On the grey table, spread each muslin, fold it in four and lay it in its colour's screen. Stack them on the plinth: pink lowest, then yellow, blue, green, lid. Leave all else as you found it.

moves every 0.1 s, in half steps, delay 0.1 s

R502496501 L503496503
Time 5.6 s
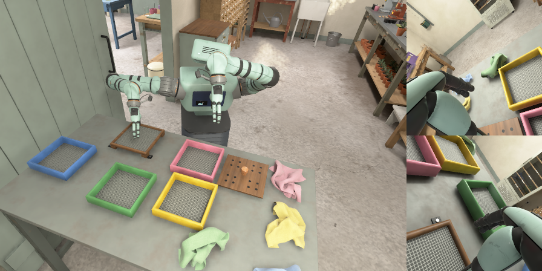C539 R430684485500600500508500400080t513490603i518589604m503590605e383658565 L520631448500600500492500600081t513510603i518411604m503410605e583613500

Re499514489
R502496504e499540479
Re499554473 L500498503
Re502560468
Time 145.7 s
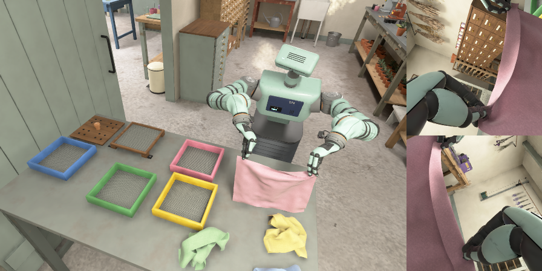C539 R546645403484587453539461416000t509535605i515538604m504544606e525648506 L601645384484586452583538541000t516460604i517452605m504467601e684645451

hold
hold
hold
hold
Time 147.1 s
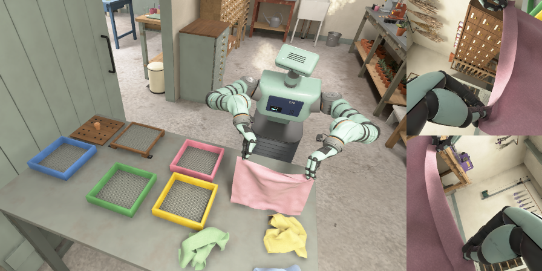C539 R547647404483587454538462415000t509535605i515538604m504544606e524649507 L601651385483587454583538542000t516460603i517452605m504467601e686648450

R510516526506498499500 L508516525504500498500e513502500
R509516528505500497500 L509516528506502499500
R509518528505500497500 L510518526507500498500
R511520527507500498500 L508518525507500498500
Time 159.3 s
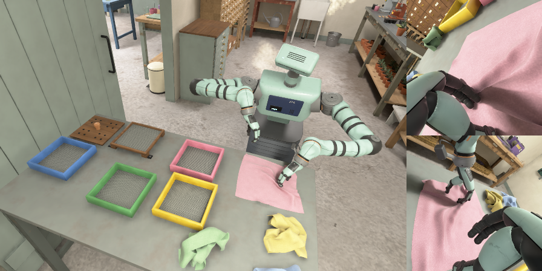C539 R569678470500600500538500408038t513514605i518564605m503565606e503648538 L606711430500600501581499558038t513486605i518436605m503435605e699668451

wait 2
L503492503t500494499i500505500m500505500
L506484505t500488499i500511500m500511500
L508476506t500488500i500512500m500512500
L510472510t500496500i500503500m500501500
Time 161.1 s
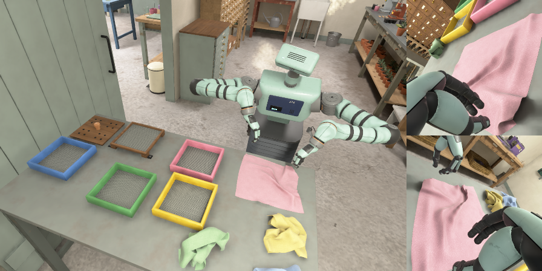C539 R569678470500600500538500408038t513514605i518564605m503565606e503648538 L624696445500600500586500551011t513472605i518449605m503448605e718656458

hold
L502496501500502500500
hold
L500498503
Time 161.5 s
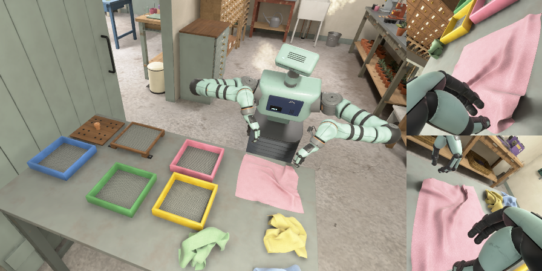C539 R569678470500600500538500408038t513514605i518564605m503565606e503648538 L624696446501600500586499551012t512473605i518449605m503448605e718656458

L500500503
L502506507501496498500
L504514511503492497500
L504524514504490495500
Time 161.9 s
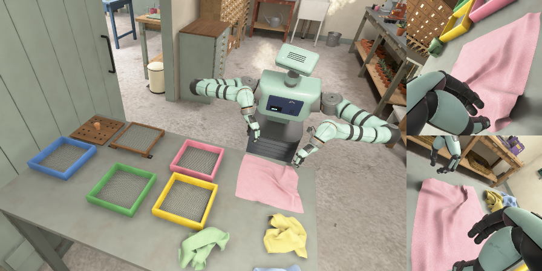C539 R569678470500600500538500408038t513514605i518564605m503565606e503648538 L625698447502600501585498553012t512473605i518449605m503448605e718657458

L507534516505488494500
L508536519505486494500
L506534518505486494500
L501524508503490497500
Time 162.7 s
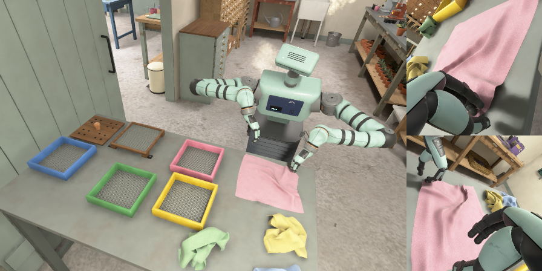C539 R569678470500600500538500408038t513514605i518564605m503565606e503648538 L625709450506600506578491563012t512473605i518448605m503448605e715661456

L500504500
L502502501
L502502501
hold
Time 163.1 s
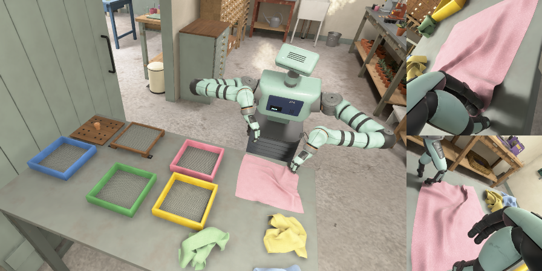C539 R569678471500600500538500408038t513514605i518564605m503565606e503648538 L625710450506600505578492563011t512473605i518449605m503448605e715662456

hold
L506500505i499499501
L511500509
L517500514
L520502516501500498500
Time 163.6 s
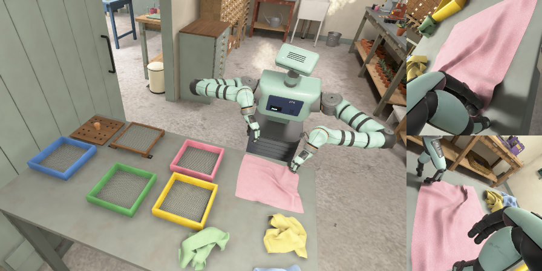C539 R569678470500600500538500408038t513514605i518564605m503565606e503648538 L626710450506600505578492563012t513473605i517448605m503448605e716662457

L523502516
L522502518
L522502518i501500500
L522502518
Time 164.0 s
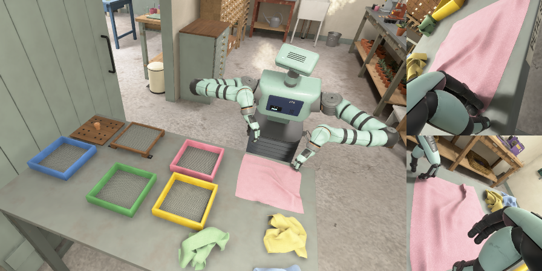C539 R569678470500600500538500408038t513514605i518564605m503565606e503648538 L630710454506600506578492563012t513473605i517448606m503448605e721660459

L523502516
L523502516
L523502516
L520502516
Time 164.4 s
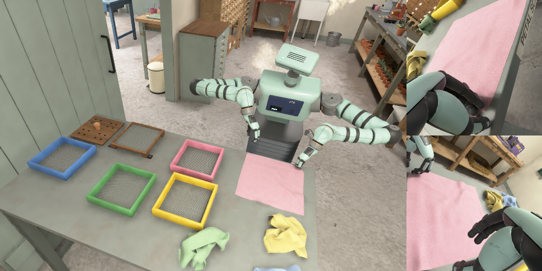C539 R569678470500600500538500408038t513514605i518564605m503565606e503648538 L634710456506600505578492563012t513473605i518449605m503448605e724659461

L517502514
L512502510
L508502506
L505502504
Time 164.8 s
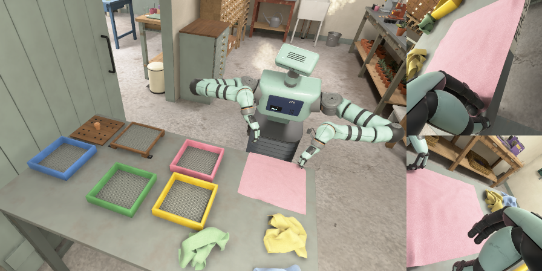C539 R569678470500600500538500408038t513514605i518564605m503565606e503648538 L638710459506600505578492563012t513473605i518449605m503448605e728658463

Li500499500
hold
L503500503
L503496503
L502488501
L502480501
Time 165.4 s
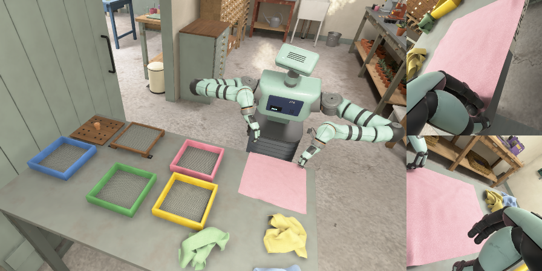C539 R569678470500600500538500408038t513514605i518564605m503565606e503648538 L638710459507600506578491563012t513473605i518448605m503448605e728658463

L499474502
L495464496499504502500i500501500
L494456488497508503500
L494450482497510503500
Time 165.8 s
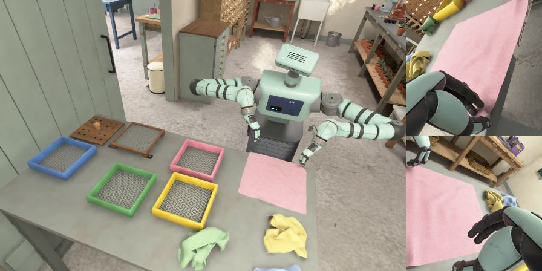C539 R569678470500600500538500408038t513514605i518564605m503565606e503648538 L638705459506600506578492562012t513473605i518448605m503448605e728655464

L491446480497510503500
L489444478496510505500
L489444478496512505500
L489444478496512505500
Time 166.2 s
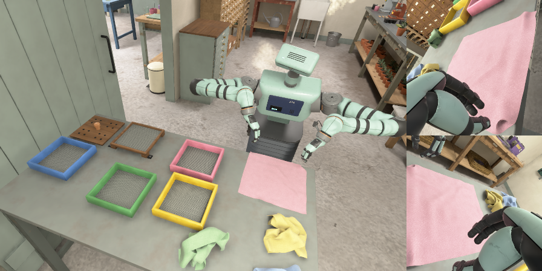C539 R569678470500600500538500408038t513514605i518564605m503565606e503648538 L635692453503600503584496555012t513473605i518449605m503448605e728649464

L491446480496510505500
L493456484497508503500
L495470491499506502500
L498484496
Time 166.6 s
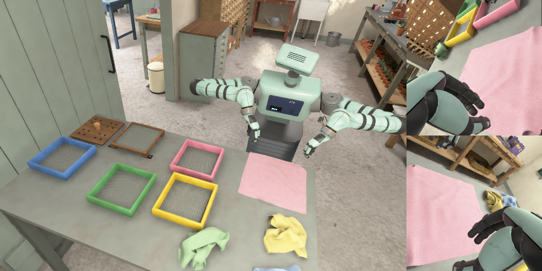C539 R569678470500600500538500408038t513514605i518564605m503565606e503648538 L633682449501600501588499548012t513473605i518449605m503448605e727647464

L500492500
hold
hold
hold
hold
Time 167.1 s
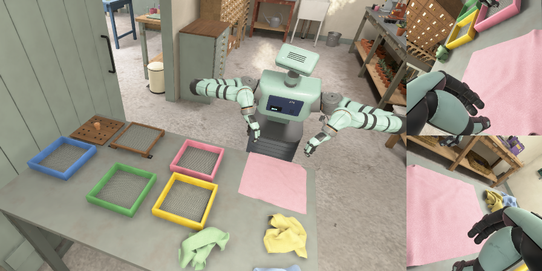C539 R569678470500600500538500408038t513514605i518564605m503565606e503648538 L633681448501600500588499548012t513473605i518449605m503448605e727647464

L500498500
L500500500
hold
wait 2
L505510507500502500500
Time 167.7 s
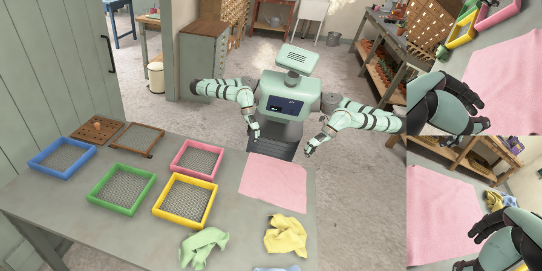C539 R569678470500600500538500408038t513514605i518564605m503565606e503648538 L633681448501600500588499548012t513473605i518449605m503448605e726647464

L510528513500504497500e507508503
L515542517501506496500e509512505
L518552519502508494500e513516506
L518558522504508495500
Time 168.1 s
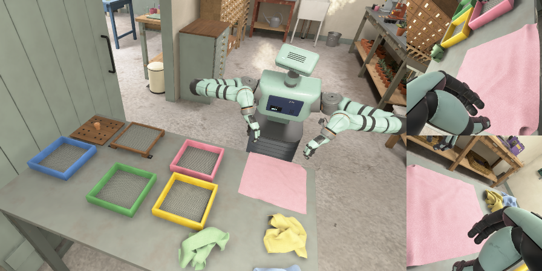C539 R569678470500600500538500408038t513514605i518564605m503565606e503648538 L635687450503600501589497545012t513473605i518449605m503448605e728648465

L518560522504508495500
L518554519502506494500
L516550518501506496500
L507538513
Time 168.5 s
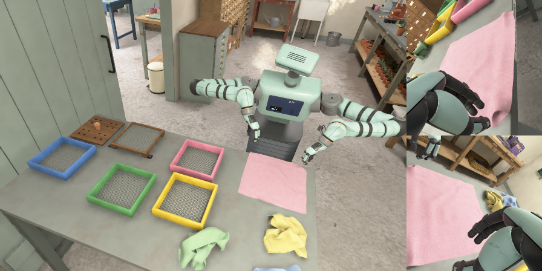C539 R569678470500600500538500408038t513514605i518564605m503565606e503648538 L639701454507600502591493540012t513473605i518449605m503448605e731653466

L502524507501502498500
L500518503
L499514502
L500512503
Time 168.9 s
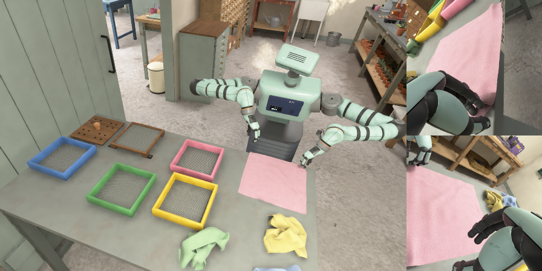C539 R569678470500600500538500408038t513514605i518564605m503565606e503648538 L640708456508600503592492538012t513473605i518449605m503448605e732656467

L500508503
L500504503
hold
Li500499500
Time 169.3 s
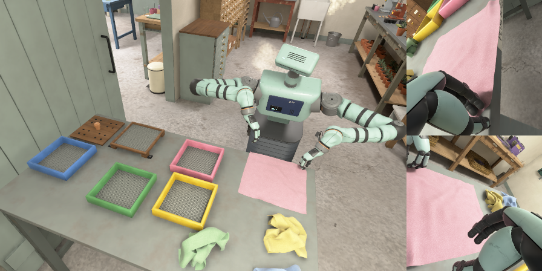C539 R569678470500600500538500408038t513514605i518564605m503565606e503648538 L640710456508600503592492538012t513473605i518449605m503448605e732657466

hold
L502500501
hold
Li500498501
L504500501
L507500501
L513500500
L516500500
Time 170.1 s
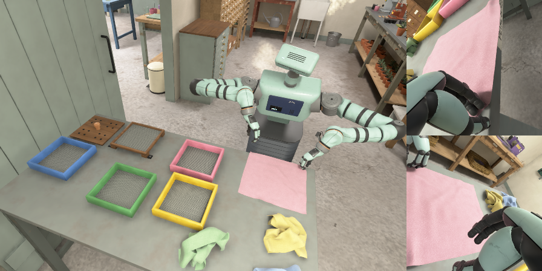C539 R569678470500600500538500408038t513514605i518564605m503565606e503648538 L641710456508600503592492538012t513473605i518448605m503448605e733657467

L517500498i499499500
L517500498
L518500500
L516500500
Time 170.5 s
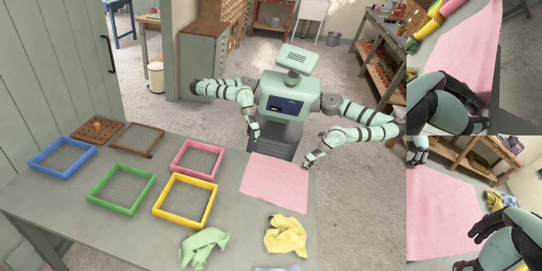C539 R569678470500600500538500408038t513514605i518564605m503565606e503648538 L643710455508600503592492538012t513473605i517448605m503448605e735656469

L513500500
L510500500
Li501500500
Li501501500
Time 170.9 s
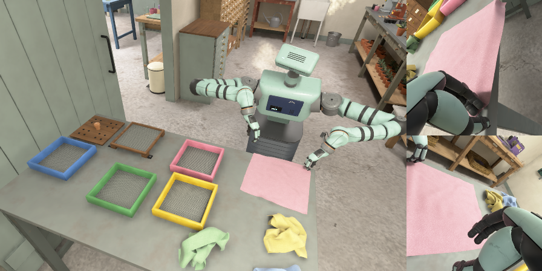C539 R569678470500600500538500408038t513514605i518564605m503565606e503648538 L646710455508600503592492538013t513473605i517448605m503448605e737654471

hold
hold
hold
L502496501
L502490501
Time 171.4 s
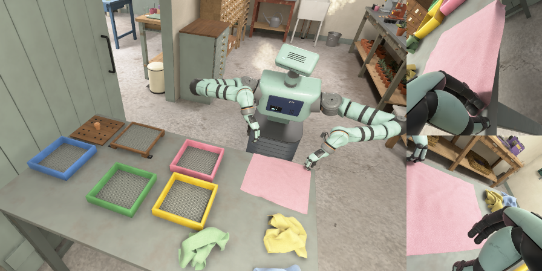C539 R569678470500600500538500408038t513514605i518564605m503565606e503648538 L646710455508600503592492538012t513473605i518449605m503448605e737654471

L500482503
L499476502
L491464492499498502500
L480454484496496505500
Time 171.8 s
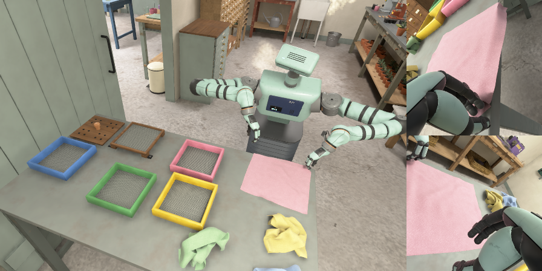C539 R569678470500600500538500408038t513514605i518564605m503565606e503648538 L646707455508600503592492538012t513473605i518448605m503448605e737653472

L475450480498496506500
L475450477498496506500
L473448476498496506500
L474450479498496506500
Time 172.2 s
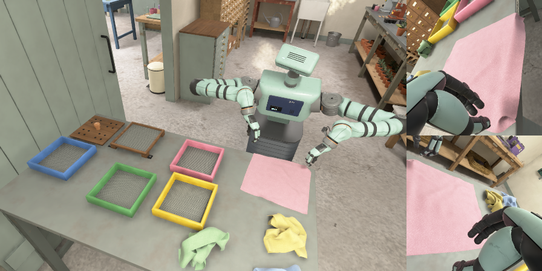C539 R569678470500600500538500408038t513514605i518564605m503565606e503648538 L641697450504600502591496541012t513473605i518448605m503448605e734651469

L480460484496496505500
L488470490
L494484495499498502500
hold
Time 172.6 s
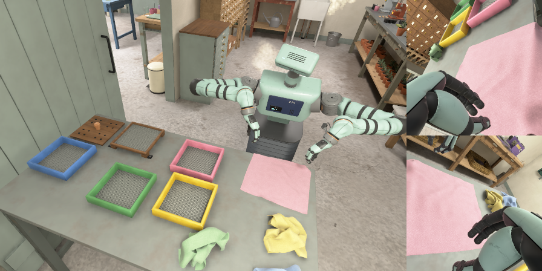C539 R569678470500600500538500408038t513514605i518564605m503565606e503648538 L636689446501600500590499543012t513473605i518448605m503448605e730649466

L500498503499500502500
hold
hold
R498502490500506500500 L497500487500494500500t500503500i500497500m500497500
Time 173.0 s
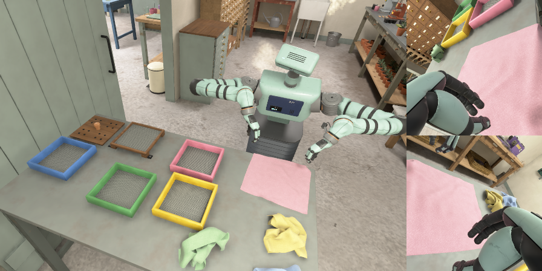C539 R569678470500600500538500408038t513514605i518564605m503565606e503648538 L636689446500600500590500544012t513473605i518448605m503448605e730649466

R495510475500514500500 L493504471500488500500t500508500i500492500m500492500
R493518461500522500500 L487506456500484500500t500513500i500487500m500487500
R493520451500526500500 L483508448500480500500
R492522447500528500500 L483510445500476500500
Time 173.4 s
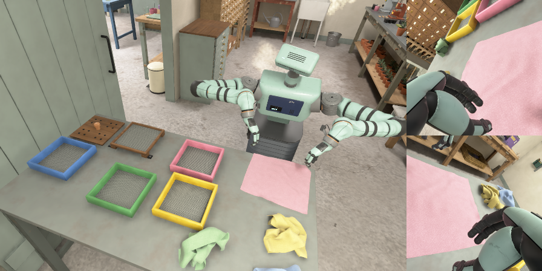C539 R568681465500600501529501404038t513514605i518564605m503565606e505649534 L634690440500600500586500550025t512479605i518442605m503442605e727651464

R490522448499530502500 L483508442498476499500m500498500
R490522448497530500500 L483506442497476500500
R492520450497530500500 L483508445499476502500
R492522450499530502500 L484508443498478499500
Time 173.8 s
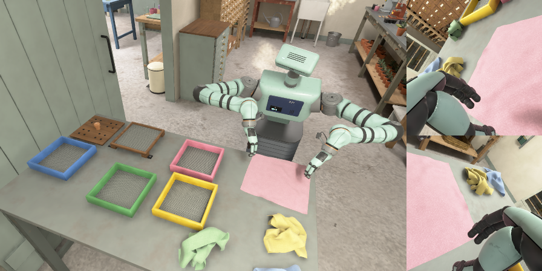C539 R566687452501600501505501400038t513514605i518564605m503565606e510652523 L630693425500600501575499567038t512486605i518435605m503435605e718654458

R492522447499530502500 L483508442497478500500
R492522447499530502500 L483508442497476500500
R490522448497530500500 L483508442498476499500
R490522448497530500500 L483508442499476502500
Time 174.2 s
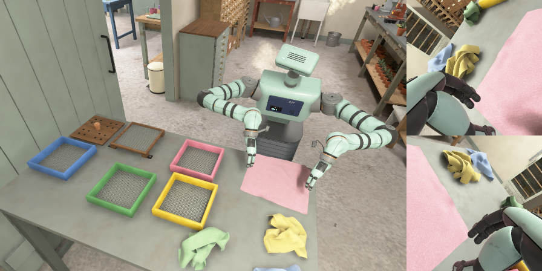C539 R564692440500600501482501402038t513514605i518564605m503565606e516655515 L626695412501600501562498578038t512486605i518435605m503435605e709656454

R492520450499528502500 L483508445499478502500
R495516462499522502500 L488506457497482500500
R496510476497516500500 L491502472497486500500
R499502489 L494498488
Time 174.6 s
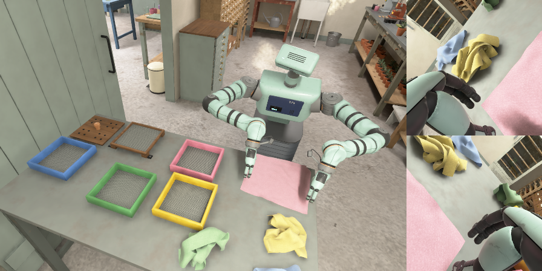C539 R562697430500600502465502406038t513514605i518564605m503565606e521656509 L623698401500600502551498586038t512486605i518435605m503435605e703658452

hold
R500496503500500500500
hold
hold
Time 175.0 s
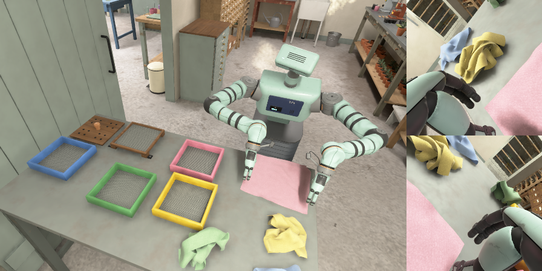C539 R562698429500600501462501407038t513514605i518564605m503565606e522657508 L622698400500600501548499588038t512486605i518435605m503435605e701658451

R501506498 L498504499
R501516496500502500500 L495514496
R498526493 L494524495
R498532490 L493532492
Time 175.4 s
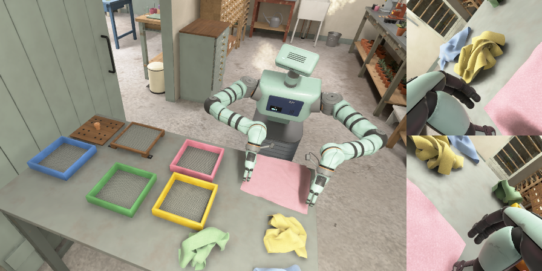C539 R562700428500600501462501408038t513514605i518564605m503565606e523658508 L621699399500600501548499588038t512486605i518435605m503435605e700659451

R498534490 L493534492
R499532492497502500500 L492530494
R501522496 L494522498
R500512500 L499512502
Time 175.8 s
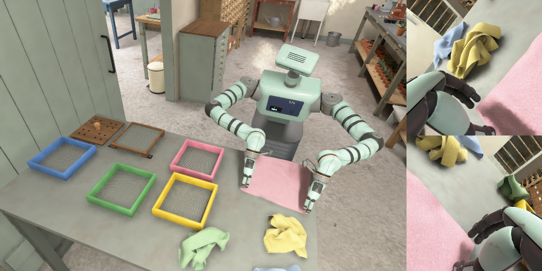C539 R561708425500600500461500408038t513514605i518564605m503565606e524663506 L619708397500600501548499588038t512486605i518435605m503435605e698664451

R500508503 L503508503
R500506503 L500506503
R500504503 L500504503
R500502503 L500504503
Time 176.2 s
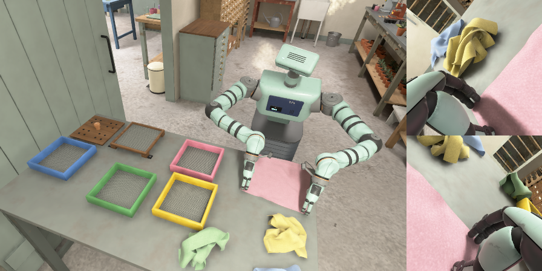C539 R561710425500600500461500408038t513514605i518564605m503565606e524664506 L620710397500600501548499588038t512486605i518435605m503435605e698665451

R500502503
hold
hold
Rt500507500i500494500m500494500 Lt500493500i500506500m500505500
Rt500512500i500489500m500489500 Lt500488500i500511500m500511500
